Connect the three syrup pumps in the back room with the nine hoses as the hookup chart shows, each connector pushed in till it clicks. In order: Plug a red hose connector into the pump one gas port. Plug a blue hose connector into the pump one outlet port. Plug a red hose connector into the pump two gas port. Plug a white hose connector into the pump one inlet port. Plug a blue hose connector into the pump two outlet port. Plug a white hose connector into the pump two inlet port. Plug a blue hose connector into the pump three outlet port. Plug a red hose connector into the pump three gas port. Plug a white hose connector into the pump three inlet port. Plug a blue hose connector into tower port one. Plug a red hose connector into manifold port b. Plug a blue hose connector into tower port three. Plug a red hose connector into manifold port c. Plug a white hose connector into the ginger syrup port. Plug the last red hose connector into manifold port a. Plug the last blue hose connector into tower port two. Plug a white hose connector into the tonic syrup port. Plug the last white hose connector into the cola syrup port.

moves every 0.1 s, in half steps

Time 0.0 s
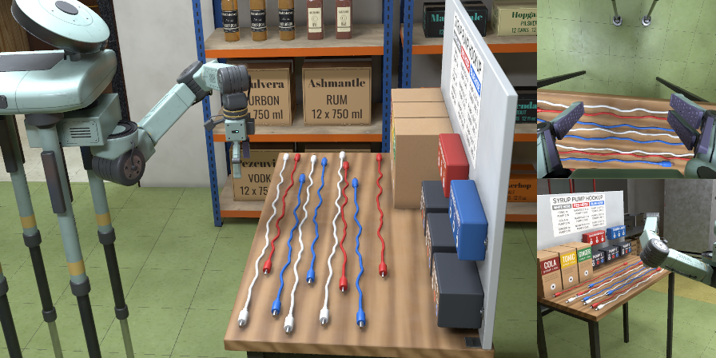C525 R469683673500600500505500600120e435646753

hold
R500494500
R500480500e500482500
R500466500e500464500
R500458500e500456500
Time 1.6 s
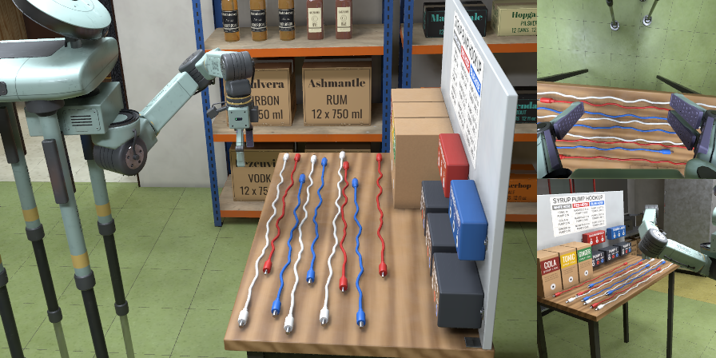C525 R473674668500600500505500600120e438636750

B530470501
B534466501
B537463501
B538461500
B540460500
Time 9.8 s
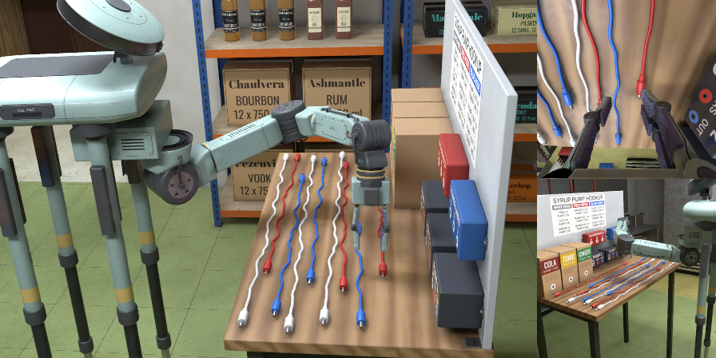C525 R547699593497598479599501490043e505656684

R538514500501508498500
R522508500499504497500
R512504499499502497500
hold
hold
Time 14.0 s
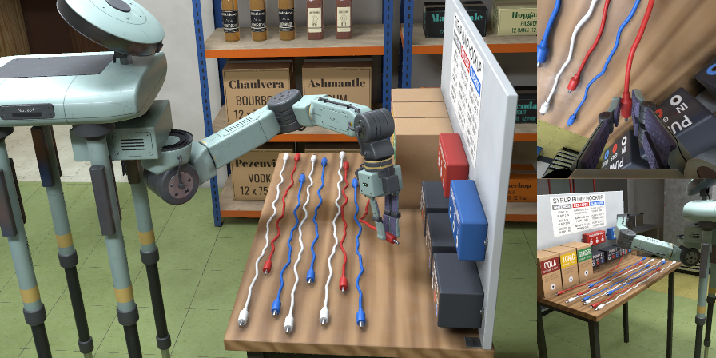C525 R556692596511598482585500552017e503649683

R502490510502464501500
R502494510502462501500
R502496510500462500500e489476503
R501494512500464500500e491482504
R500494513500462500500e497500505
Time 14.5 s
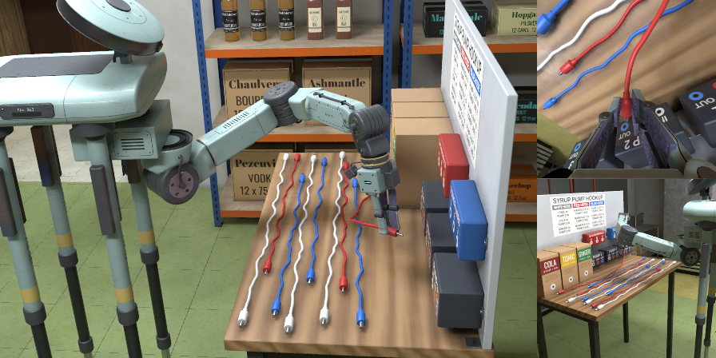C525 R556690599516598487562500578017e501644684

R502496514500464500500e502512505
R502496519500464500500e497500505
R501496523500462500500e492490507
R500496530500462500500e488486510
R502498539500464500500e488500519
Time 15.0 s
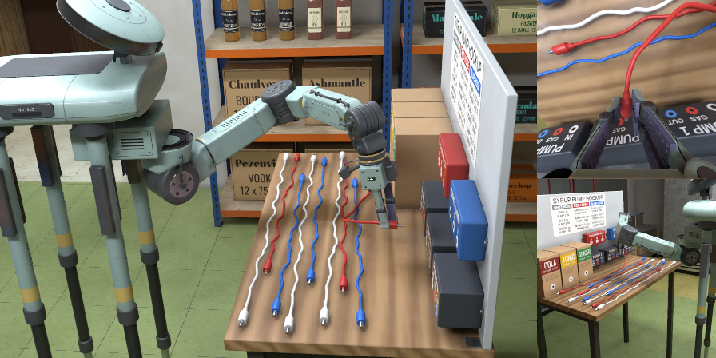C525 R556690605520598493532500595017e500643686

R503500555500468500500e489520530
R504506570502474501500
R510514586502482501500
R517524594500488500500
R528538593e468526549
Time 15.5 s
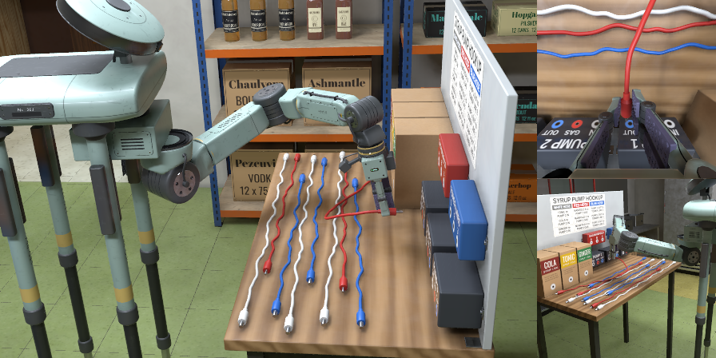C525 R559693627521598497513500599017e493649698

R540548579502498501500
R547542553
R549526528
R537512510
R524504501
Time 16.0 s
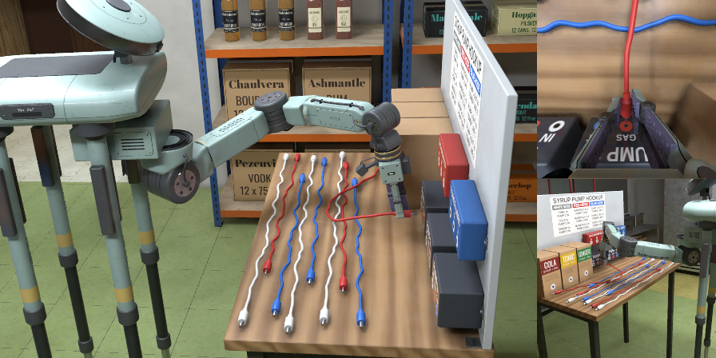C525 R571701637520598498513500599017e493655700

R513500497
hold
hold
hold
R505498498498498499500
R508500497498496499500
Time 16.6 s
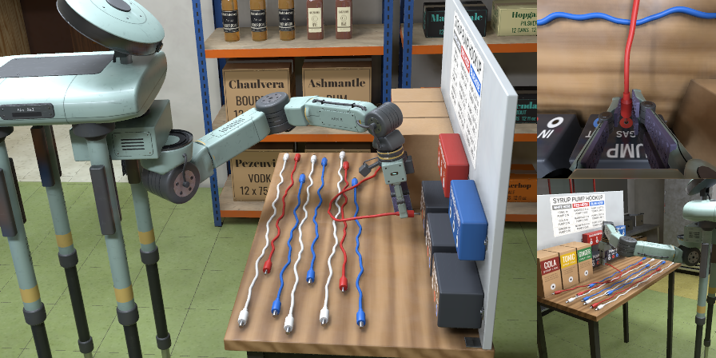C525 R572701637521598497512500599017e494655699

R508500497
R507500499500498500500
R509500500
R508500497
R505500498
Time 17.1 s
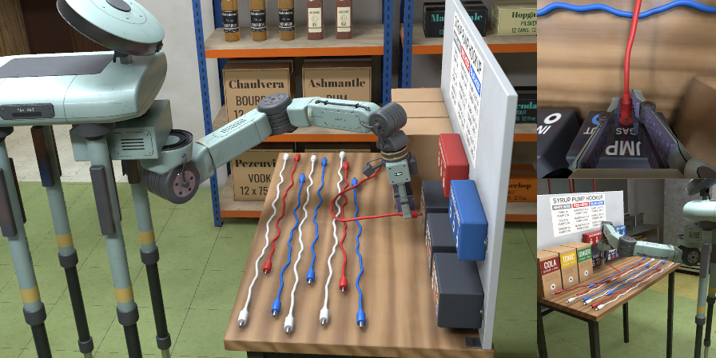C525 R574701636520598498510500599017e496656698

hold
hold
R509498500
R514498498e504494493
R519500498500500496500
R519500498499500493500
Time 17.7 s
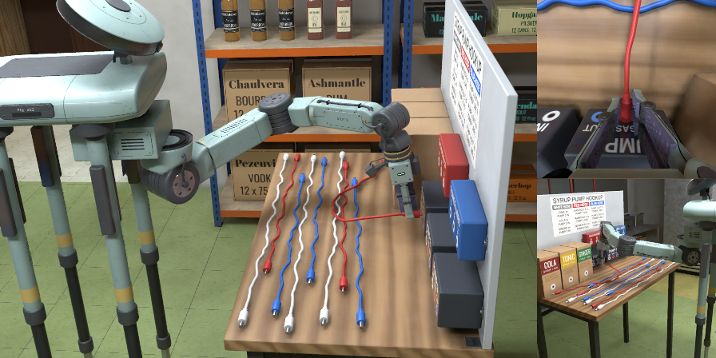C525 R576701636520598498511500599017e496655697

R520500497499500493500
R524500497499500493500
R524500497
R520500497
hold
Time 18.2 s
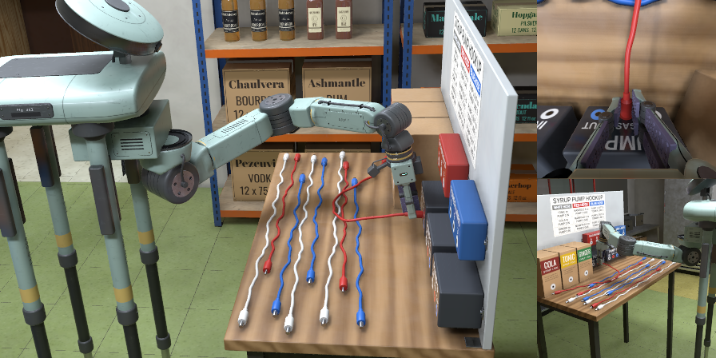C525 R577701636521598498511499599017e497655696

R519500498
R512500499
R503500499497500496500
R498498499498500499500
R494498499500500500500
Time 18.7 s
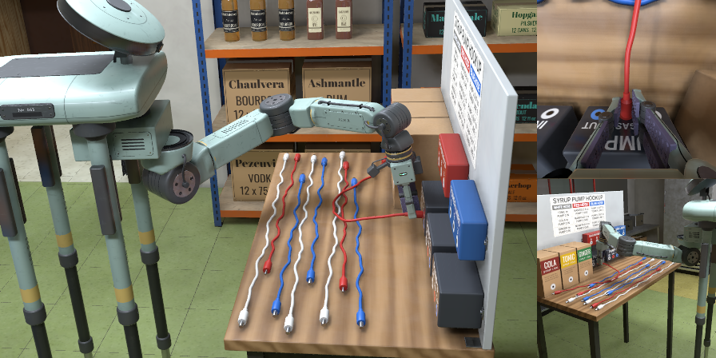C525 R577702636521598498511500599017e497656696

hold
hold
R497498501499500502500
R498498499499500502513
R498498499
hold
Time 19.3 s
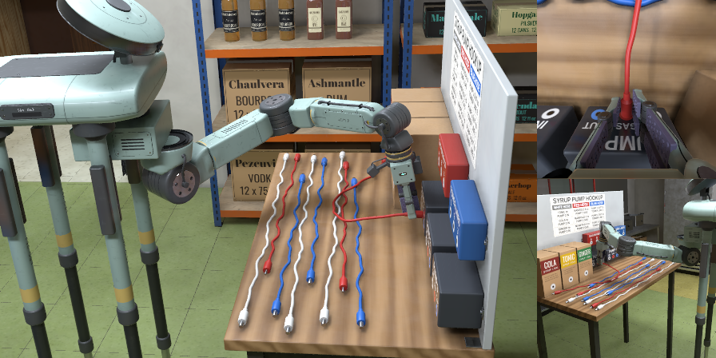C525 R577701636521598497511500599022e497656696

hold
R500498500
R497484501
R494468499500500500497e497478496
R487450495500502500500e496470495
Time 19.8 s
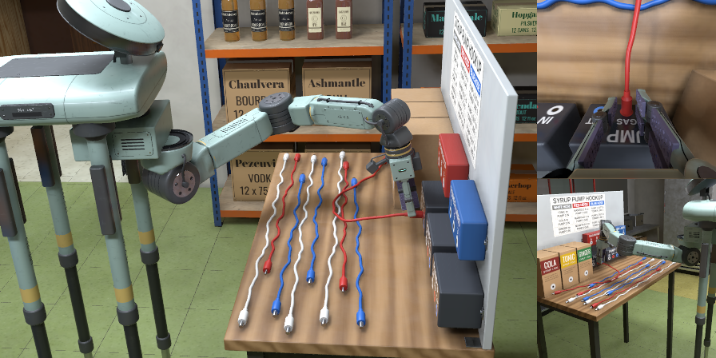C525 R576698636521598497511500599029e496654696

R481442485500508500500e497470492
R475456467500518500500e500480491
R472480445501528503500e507492486
R471492433502536501500e514500482
R470496428500538500500e515502481
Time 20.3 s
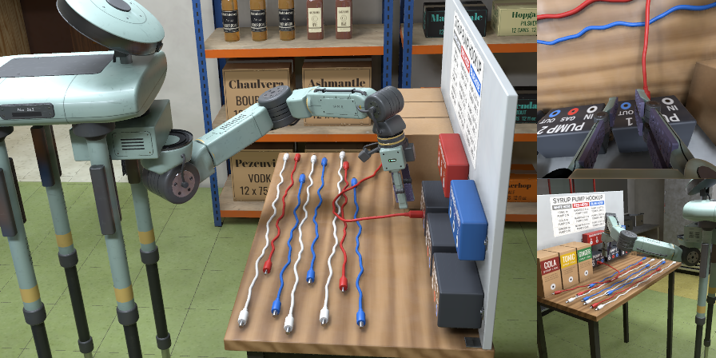C525 R570689627520598494527500596027e497649693

R469496425500538500500e516502477
R467496424500538500500e521506473
R467496424499538502500e519502472
R467498424499540502500
R468498427500540500500
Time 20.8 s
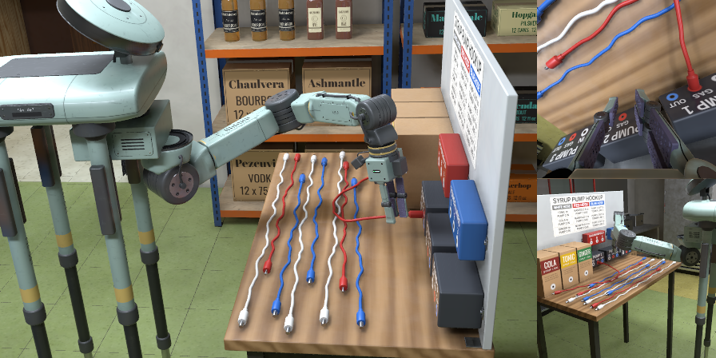C525 R561687605516598487563500578027e502650686

R468498427498538499500
R469496425497538501500e519500463
R469496425500538500500e520498456
R467496424500538500500e522502453
R468498427500538500500e520504452
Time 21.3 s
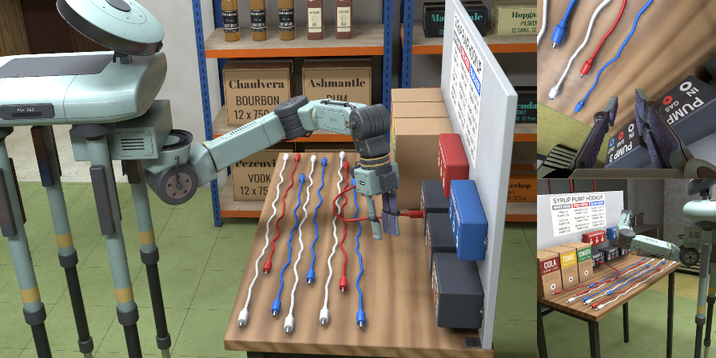C525 R552687585511598482586500551027e508651674

R468498427500540500500e519504449
R468498427500538500500e519506447
R465502423499538502500e519508442
R466510422500538500500e517510441
R468524423498538499500e516516443
